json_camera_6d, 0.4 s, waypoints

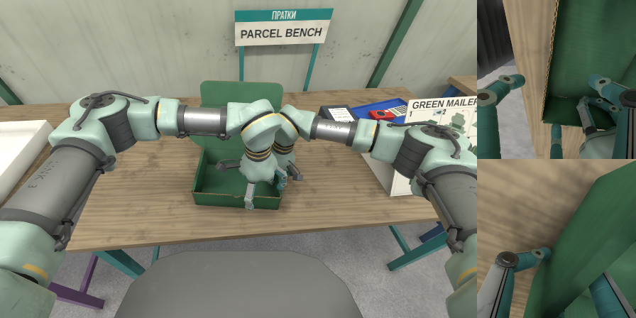R 119 66 710, -3 66 75, -100 -7 2, 3, tips 0 -17 144, 6 3 145, -5 3 145. L 56 84 593, 8 66 75, -58 -58 57, 102, tips 0 58 147, 50 -29 147, -53 -31 146. Base. Head 0 48. Camera 590, 0 -67 -75
{"right": {"position": [0.119, 0.066, 0.710], "rotation": [-0.067, 0.747, -0.661, -0.997, -0.071, 0.021], "gripper": 0.003, "thumb": [0.000, -0.017, 0.144], "index": [0.006, 0.003, 0.145], "middle": [-0.005, 0.003, 0.145]}, "left": {"position": [0.056, 0.084, 0.593], "rotation": [-0.809, 0.482, -0.337, -0.582, -0.581, 0.569], "gripper": 0.102, "thumb": [0.000, 0.058, 0.147], "index": [0.050, -0.029, 0.147], "middle": [-0.053, -0.031, 0.146]}, "base": [0.000, 0.000, 0.000], "head": [0.000, 0.838]}

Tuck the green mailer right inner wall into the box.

{"right": {"position": [0.121, 0.071, 0.715], "rotation": [-0.067, 0.744, -0.665, -0.997, -0.071, 0.022], "gripper": 0.008, "thumb": [0.000, -0.007, 0.140], "index": [-0.012, -0.007, 0.133], "middle": [0.013, -0.007, 0.133]}, "left": {"position": [0.047, 0.097, 0.607], "rotation": [-0.805, 0.481, -0.349, -0.590, -0.577, 0.565], "gripper": 0.091, "thumb": [0.000, 0.059, 0.147], "index": [0.050, -0.029, 0.147], "middle": [-0.048, -0.028, 0.147]}, "base": [0.000, 0.000, 0.000], "head": [0.000, 0.838]}
